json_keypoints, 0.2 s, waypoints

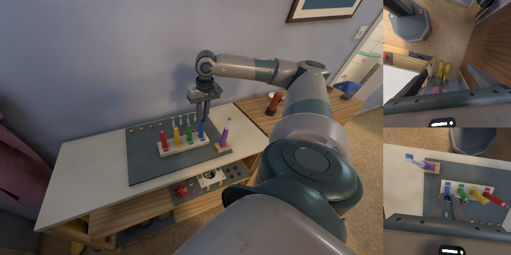R 447 -450 154, 0 0 -100, 41 91 0, 20. L 470 479 257, 0 0 -100, 0 100 0, 128. Base. Head -44 44. Camera 113 -57 603, 51 -50 -70, -70 -72 0
{"right": {"points": [446.7, -450.1, 274.3, 438.5, -468.5, 154.4, 454.7, -432.1, 154.3]}, "left": {"points": [470.6, 479.0, 376.8, 470.4, 552.9, 256.7, 470.5, 404.9, 256.8]}, "base": [0.0, 0.0, 0.000], "head": [-0.770, 0.769]}

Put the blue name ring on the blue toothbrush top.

{"right": {"points": [446.6, -449.7, 270.5, 442.4, -459.2, 150.6, 450.6, -440.8, 150.5]}, "left": {"points": [470.7, 479.0, 376.6, 470.6, 552.9, 256.6, 470.7, 404.9, 256.7]}}
